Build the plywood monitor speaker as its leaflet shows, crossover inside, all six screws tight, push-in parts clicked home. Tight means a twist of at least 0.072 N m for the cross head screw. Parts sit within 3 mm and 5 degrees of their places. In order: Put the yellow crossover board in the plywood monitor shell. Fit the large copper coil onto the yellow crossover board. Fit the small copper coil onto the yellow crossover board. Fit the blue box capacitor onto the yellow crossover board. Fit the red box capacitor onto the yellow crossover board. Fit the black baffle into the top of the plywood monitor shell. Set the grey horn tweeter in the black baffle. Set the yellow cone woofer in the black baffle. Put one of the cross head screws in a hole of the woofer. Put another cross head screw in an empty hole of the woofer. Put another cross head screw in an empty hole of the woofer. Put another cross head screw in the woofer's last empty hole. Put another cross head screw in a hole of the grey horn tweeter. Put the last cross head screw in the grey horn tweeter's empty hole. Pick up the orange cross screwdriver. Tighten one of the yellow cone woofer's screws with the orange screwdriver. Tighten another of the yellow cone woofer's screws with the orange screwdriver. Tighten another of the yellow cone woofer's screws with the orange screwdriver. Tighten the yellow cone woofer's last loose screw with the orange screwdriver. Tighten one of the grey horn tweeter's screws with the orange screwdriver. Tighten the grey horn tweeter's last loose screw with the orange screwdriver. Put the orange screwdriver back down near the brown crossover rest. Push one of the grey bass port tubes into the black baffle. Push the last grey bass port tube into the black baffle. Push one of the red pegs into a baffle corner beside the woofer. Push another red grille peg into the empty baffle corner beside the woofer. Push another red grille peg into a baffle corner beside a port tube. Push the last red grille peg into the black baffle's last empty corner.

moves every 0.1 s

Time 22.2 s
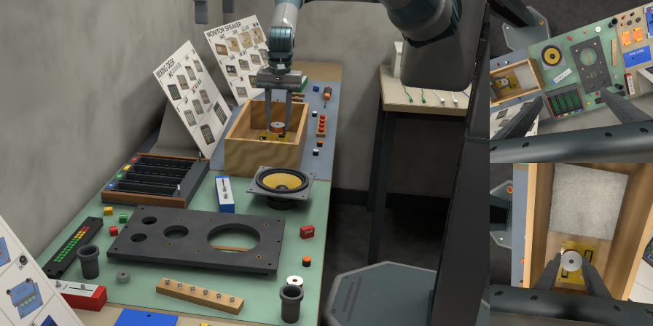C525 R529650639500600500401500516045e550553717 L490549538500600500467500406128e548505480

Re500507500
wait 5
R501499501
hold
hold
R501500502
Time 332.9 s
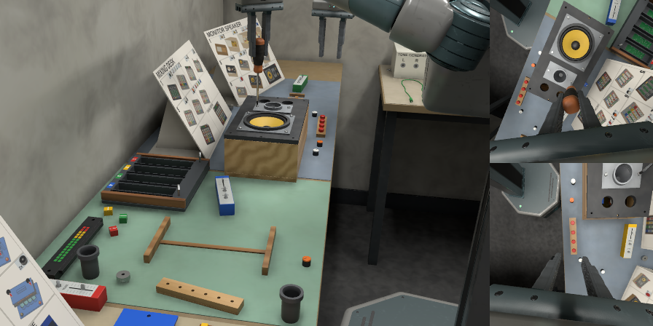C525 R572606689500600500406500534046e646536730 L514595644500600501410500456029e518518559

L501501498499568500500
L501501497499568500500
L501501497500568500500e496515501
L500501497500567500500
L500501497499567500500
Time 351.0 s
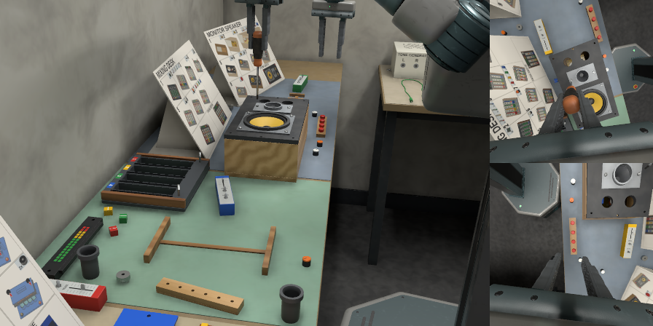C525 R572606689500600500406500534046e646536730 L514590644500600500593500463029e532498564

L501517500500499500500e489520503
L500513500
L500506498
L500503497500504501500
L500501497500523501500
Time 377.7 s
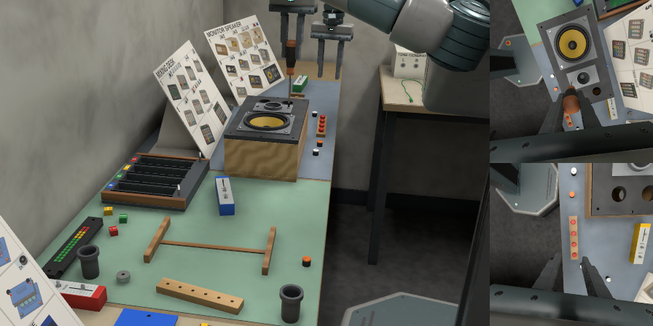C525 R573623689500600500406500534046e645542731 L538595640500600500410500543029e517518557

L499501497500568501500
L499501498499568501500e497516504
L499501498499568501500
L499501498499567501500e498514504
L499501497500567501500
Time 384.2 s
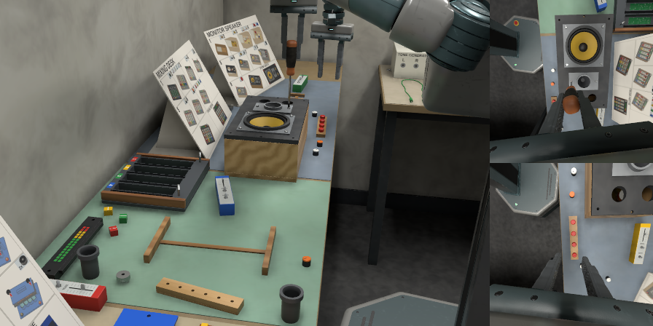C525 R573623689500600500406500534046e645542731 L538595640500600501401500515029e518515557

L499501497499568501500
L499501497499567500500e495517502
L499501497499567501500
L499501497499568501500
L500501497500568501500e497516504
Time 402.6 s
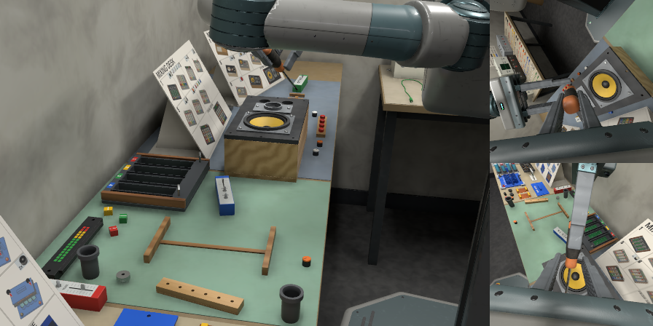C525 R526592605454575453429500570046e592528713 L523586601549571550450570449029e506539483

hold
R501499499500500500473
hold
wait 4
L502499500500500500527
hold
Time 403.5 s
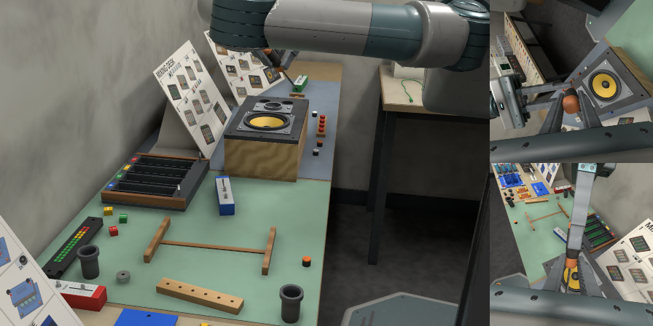C525 R526592605454576453429500570027e592528712 L523586601549571550450570449046e506539483

hold
hold
L497495496
L489483488
L480470480
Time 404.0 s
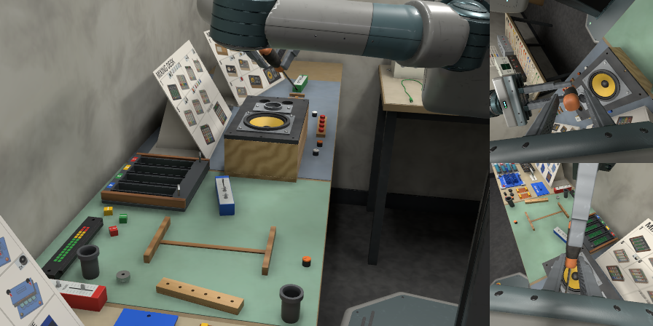C525 R526592605454576453429500570026e592528712 L522584600549571550450570449056e506538482

L475463474
R503500503500502500500 L478466473499500501500
R506503514501506499500 L486475474497500503500
R510508529502512498500e517502510 L495491471493500507500e507482488
R516513547504520496500e526503514 L500509461488501512500e509480482
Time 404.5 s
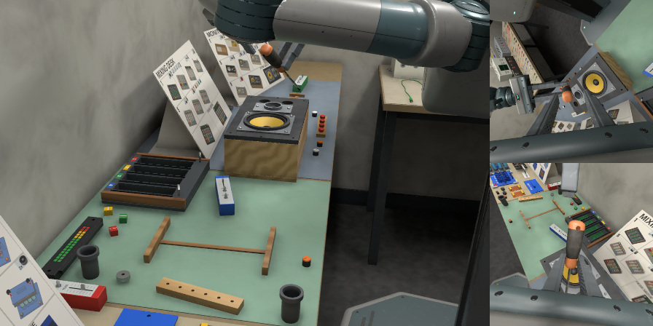C525 R528594611451577459435500576027e595529714 L513573587546576547447566446056e509533476

R521516560504526494500e532504517 L502524449483500517500e513480477
R525519568505530492500e536507518 L502535441481500520500e514484474
R526520572504532491500e538508518 L501540437480500521500e515487473
R527521574504533491500e539510517 L500543436480500521500
R528521575503534490500e540508516 L499542437480500520500
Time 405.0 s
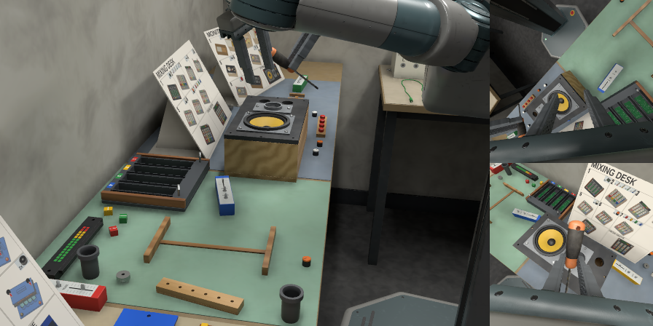C525 R536601637448584483470501596027e611532723 L514587564524594525434535433056e516526464

R529521575502534490500e540510514 L500540441481500519500
R530521574501534490500e540511512 L500534448483501517500
R530521574500534490500e541513511 L500525460486501513500
R531521573499534490500e540515509 L500517473490500509500
R531520573498534490500e541514508 L501508485
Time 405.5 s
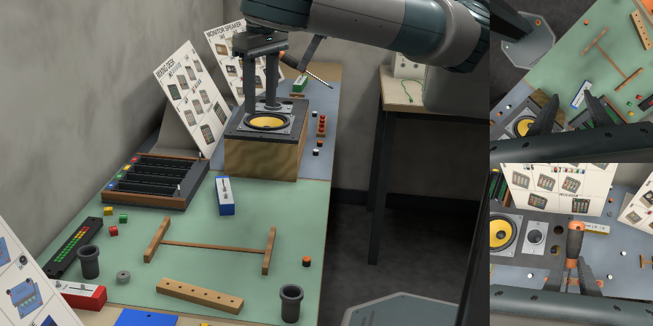C525 R549612673460591509525501597027e630537729 L514601543501600501430502429056e519525458

R531521572497533491500e541515506
R531521571497533491500e539515505 L501500498
R532520570496533492500e536513502
R532520569495534492500
R531520569494534493500
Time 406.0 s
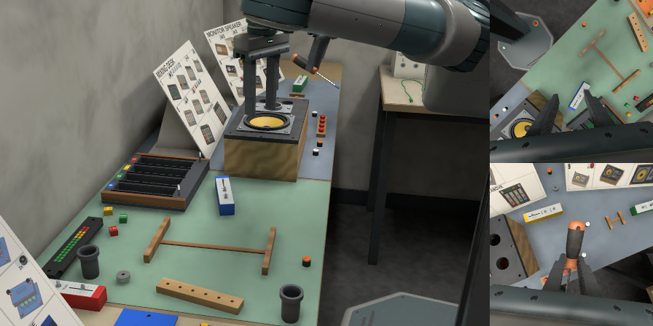C525 R560620701478596518565501576026e648543731 L514602542500600500430500428056e519525457

R530520568494533494500
R530519568493533495500
R530519567493533495500
R530519566492533496500
R529522565492532497500e510505498
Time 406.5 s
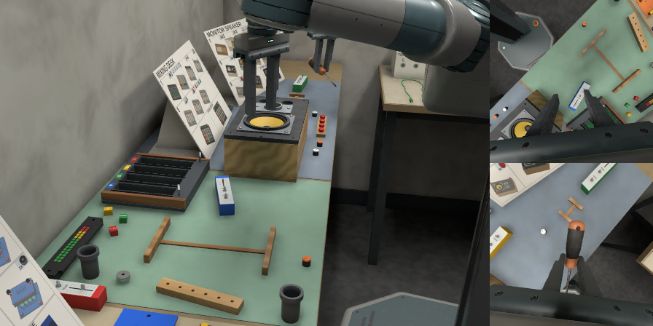C525 R573630734496599512595500531026e659549731 L515602542500600500430500428056e519525458

R527525563492532498500e505503499
R526530561493531499500
R523535556494528500500
R520542547495523500500
R514544534497517501500
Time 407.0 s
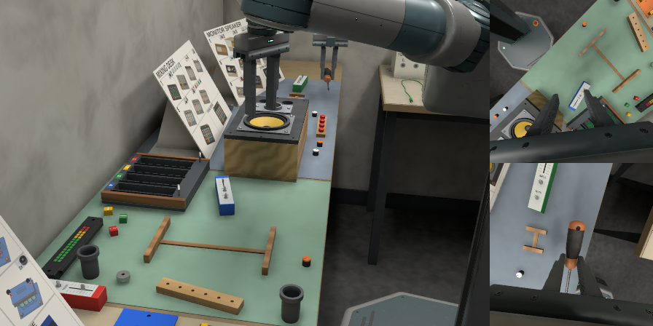C525 R581644757500600502600500492026e659551731 L515601542500600500430500429056e519525458

R508539520498510501500
R504531509500505501500
R501522502
R501516499
R500513498
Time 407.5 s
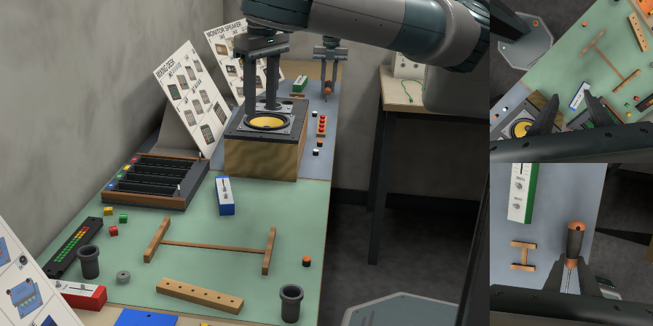C525 R583658763500600500598500483027e655555731 L515602542501600500430500429056e519525457

R500512498
R500513499
R500511499
hold
hold
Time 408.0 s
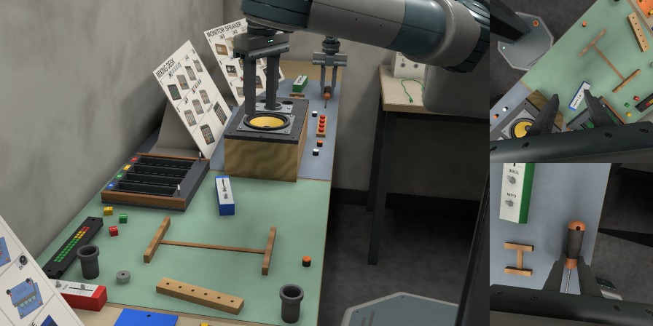C525 R583663763500600500599500483027e653556731 L514602542501600500430500429056e519525458

hold
hold
hold
L501500498
R500497498
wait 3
R501498499500500500510
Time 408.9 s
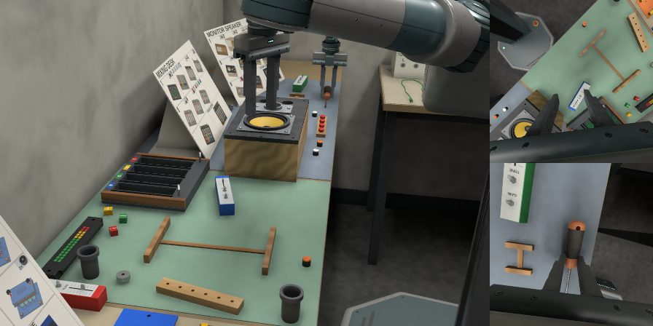C525 R583663762500600500599500483027e653556731 L515602542501600500430500429056e520525457

R501498499500500500505
hold
hold
R500498499
R500495499
R500490499
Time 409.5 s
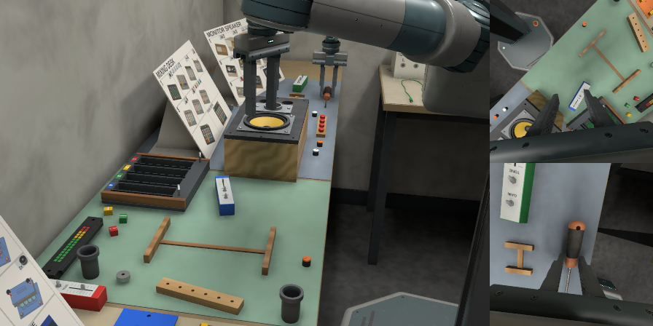C525 R583663762500600500599500483032e653556731 L515602542501600500430500429056e519525457

R501483499
R501477499
R501474499e504491501
R500473499
R501469499
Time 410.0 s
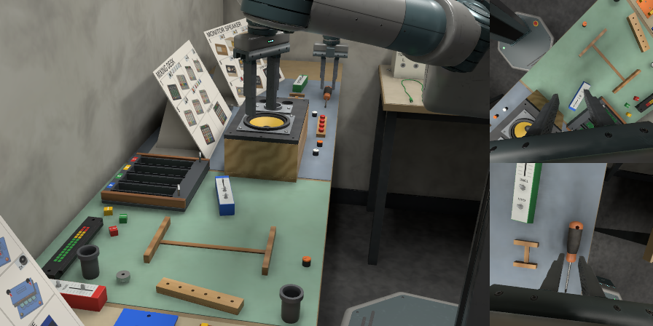C525 R583655762500600500599500483032e656553731 L515602542501600500430500429056e519525457

R501464499
R501465499
R500470498
R501481498
R500490499
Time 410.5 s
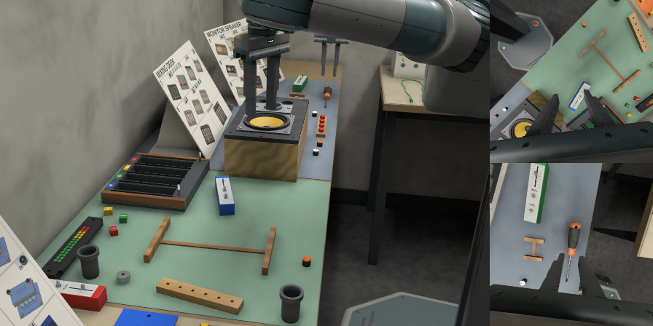C525 R583641762499600500599501483032e660551731 L515602542501600500430500429056e519525457

hold
R500498499
hold
hold
B501493500
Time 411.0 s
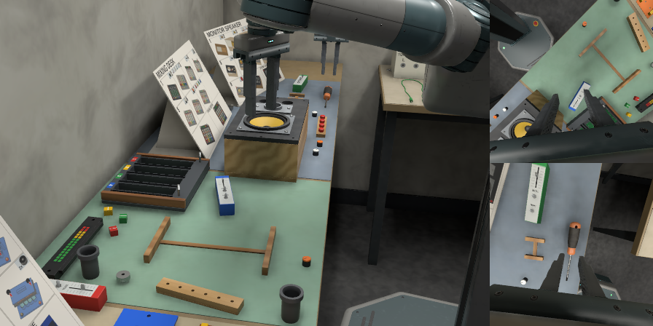C525 R583640762500600500599500483032e660551731 L515602542501600500430500429056e519525457

B504480500
B507464500
B508453500
B509449500
B508453500
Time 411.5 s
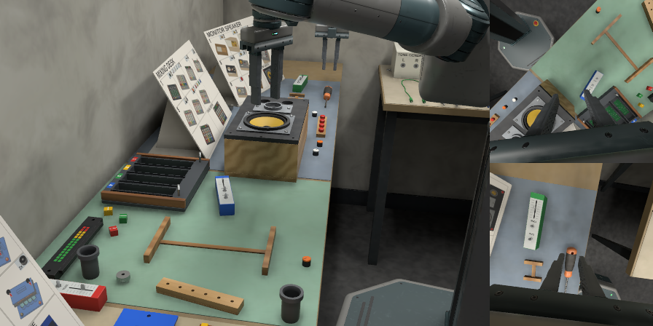C525 R586641781500600500599500483032e663551750 L518602561501600500430500429056e522525476

B507463500
B504478500
L499501492
hold
hold
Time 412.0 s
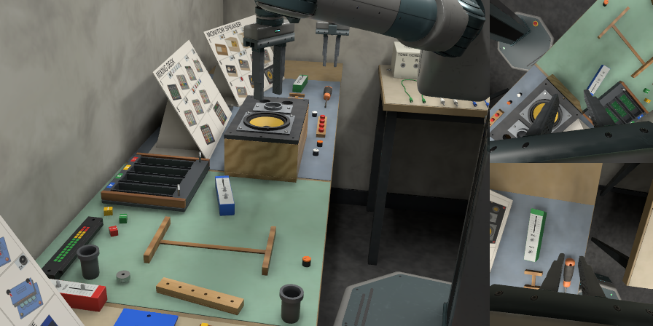C525 R588640791500600500599500483032e665551760 L519602570501600500430501428056e525526486

hold
hold
hold
hold
hold
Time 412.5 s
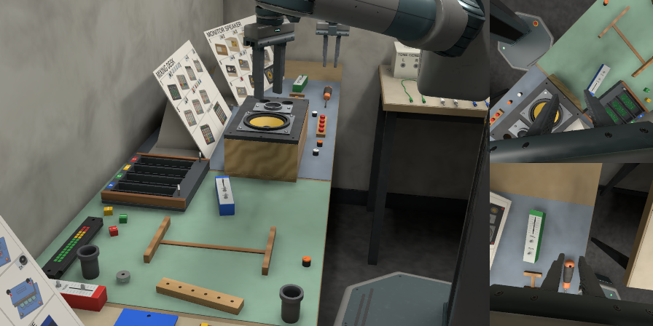C525 R588641792500600500599500483032e665551760 L519602572501600500430500429056e524525487

hold
hold
hold
hold
L501503487500500500504
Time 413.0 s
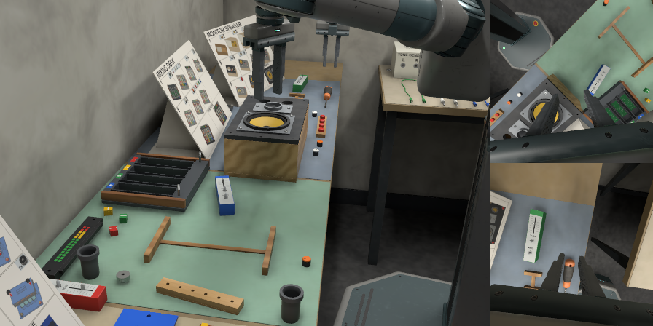C525 R588641792500600500599500483032e665551760 L519602571501600500430500429056e524525487

L502508472
L503514453500501500500
L503518439
L504521429500502500500
L504522424
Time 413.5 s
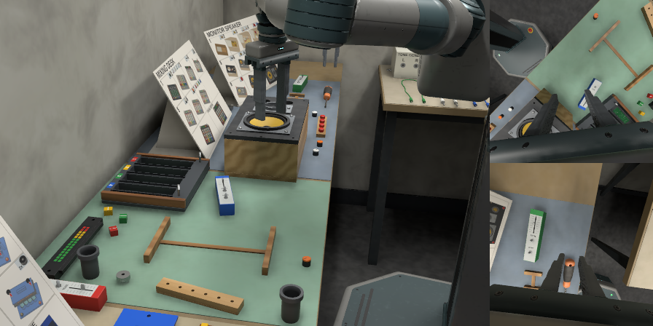C525 R588640791500600500599500483032e665551760 L521609549501600500429501430060e536534468

L504523423
L505524422499501500500
L504524422499502500500
L504523422
L504523422
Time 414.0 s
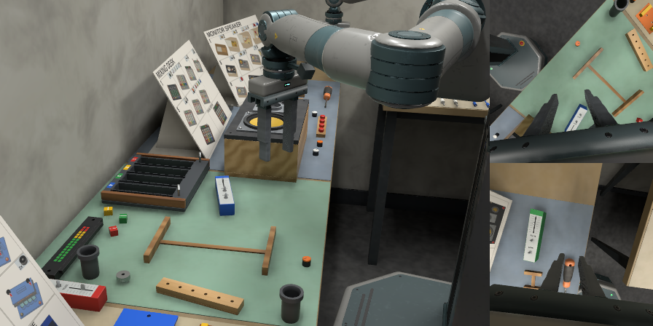C525 R588640791500600500599500483032e665551760 L523619516501600501427501431060e565550445

L505523422499501501500e570531471
L504523422499501501500e565530478
L504524423499502501500e562528483
L503524422499502500500e556523488
L504524422
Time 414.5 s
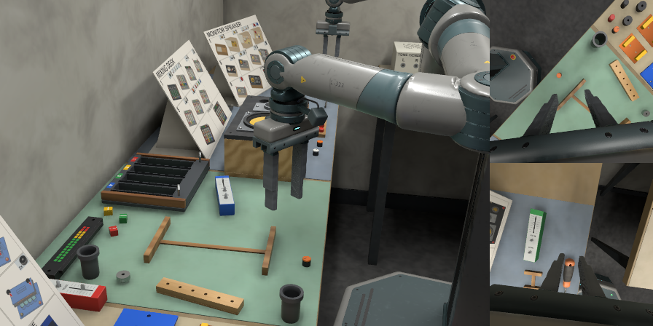C525 R588640791500600500599500483032e664551760 L526628486500600501426501433060e594563435

L503525422499501500500
L503526423499501501500e537511497
L503528428499502501500e530509498
L503529435e522507499
L502528450e512505500
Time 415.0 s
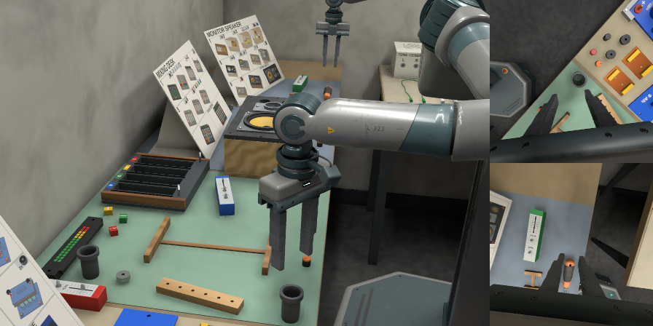C525 R588640791500600500599500483032e664551760 L528640455501600501424501434060e610567434

L501524467
L499516483
hold
hold
hold
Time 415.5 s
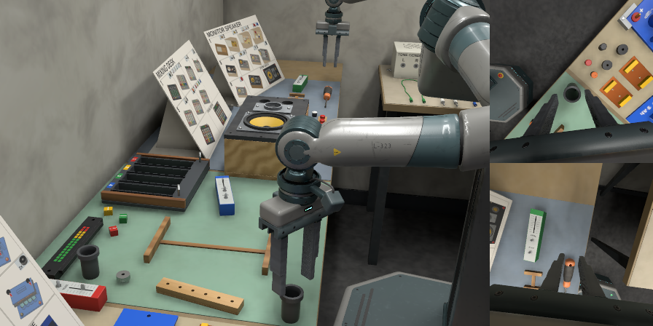C525 R588640791500600500599500483032e664551760 L529647446500600500424500435060e612568434

hold
hold
hold
L500499501
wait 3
L500506500500501500500
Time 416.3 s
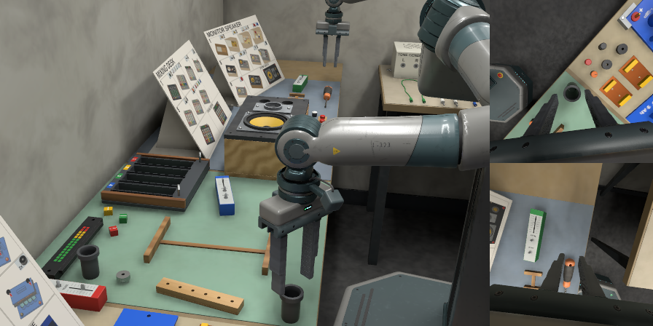C525 R588640791500600500599500483032e664551760 L528647446500600500424500435060e612568434

L499513499
L499517499
L500514499
L501509500
hold
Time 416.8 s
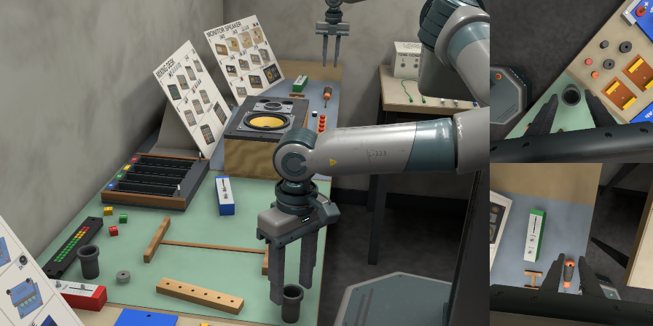C525 R588640791500600500599500483032e664551760 L528652446500600500424500435060e610568434

hold
L501499500500500500460
L501499500500500500460
L501499500500500500460
L501500500500500500490
L501500500500500500490
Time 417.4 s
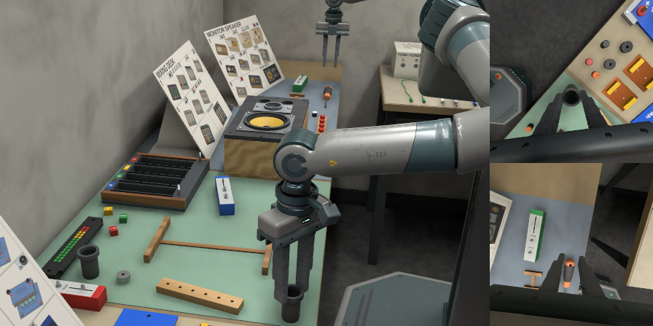C525 R588640791500600500599500483032e664551760 L528653446500600500424500435041e610568434

L500499499500500500490
L500499499
hold
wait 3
L501488500e504502500
L501474501e505502500
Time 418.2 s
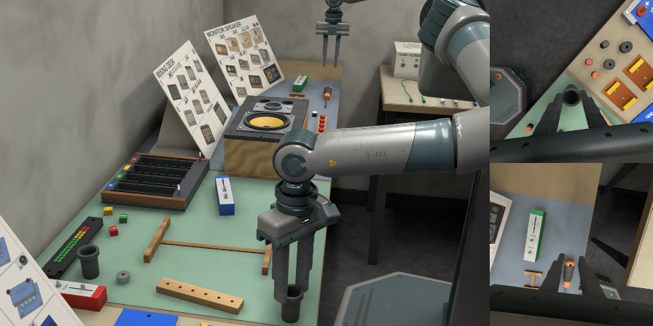C525 R588640791500600500599500483032e664551760 L528653446501600500424500435041e610568434

L501455503e504501500
L501441507e504496499
L502433517e498494499
L503432528e493493499
L504439543500501499500e484494500
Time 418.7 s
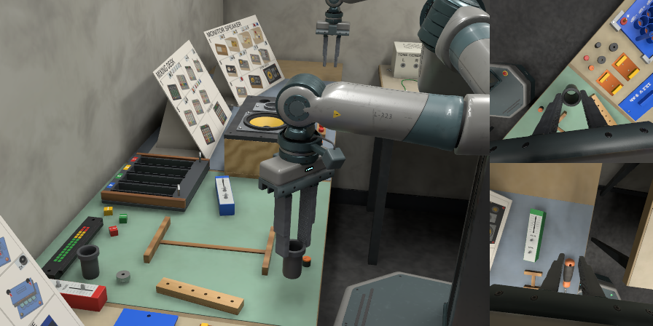C525 R588640791500600500599500483032e664551760 L528632450500600500424500435041e611567434

L505448555e478487500
L506463567e473481500
L507476574501501499500
L507488579
L507495580501502500500
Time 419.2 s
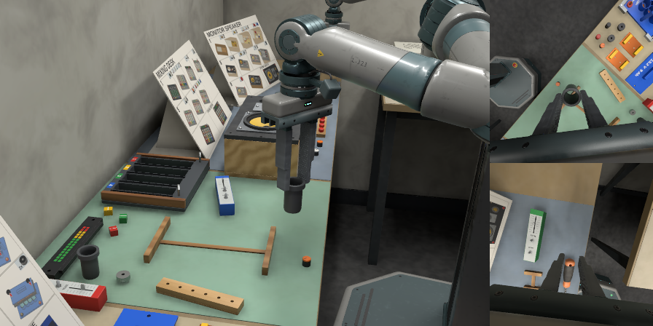C525 R588640791500600500599500483032e664551760 L529613475500600499423499436041e600560434

L507498581
L507500580
L508500581502501499500
L508500581
L508500581
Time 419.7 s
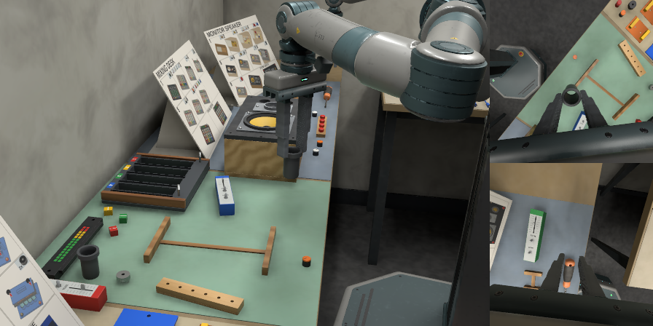C525 R588640791500600500599500483032e664551760 L531613513500600499422499437041e574552441

L508500581501501499500e419478547
L508500581501502500500e419475556
L507499581
L508499580
L508500581
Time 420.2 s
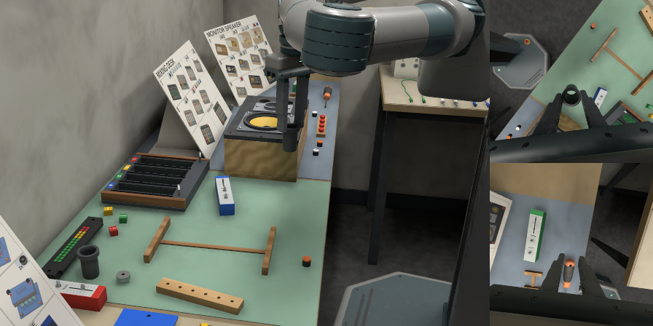C525 R588641792500600500599500483032e664551760 L532613548499600499421499439041e539542464

L508500581502501499500
L508500581e447485588
L508500581
L508500580501501500500
L508500580
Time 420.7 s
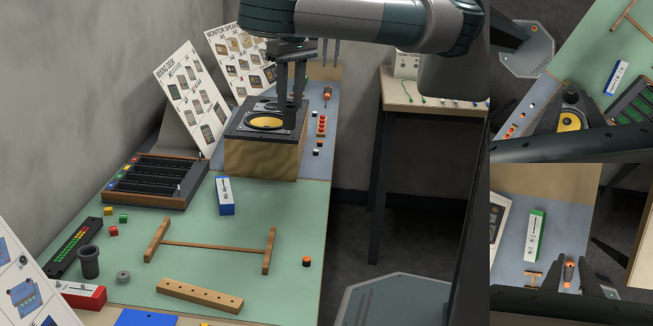C525 R588641792500600500599500483032e665551760 L534613579500600499420500439041e515536500

L508500580501502500500
L507500580e485496588
L507500580
L507500580
L508501580501501500500
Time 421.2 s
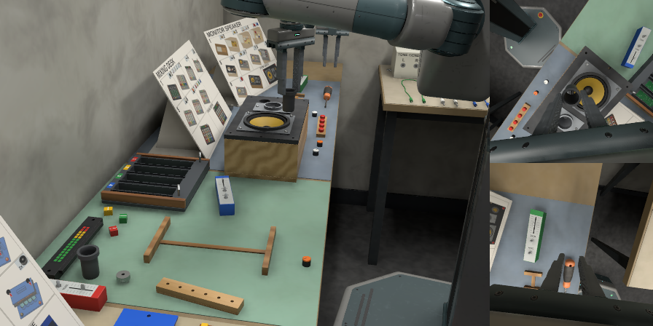C525 R588641792500600500599500483032e665551760 L535613613500600499419500441041e507534538

L508502580
L507503579e512505578
L507507576502501501500e515507572
L506511569502501501500e517509565
L505516552
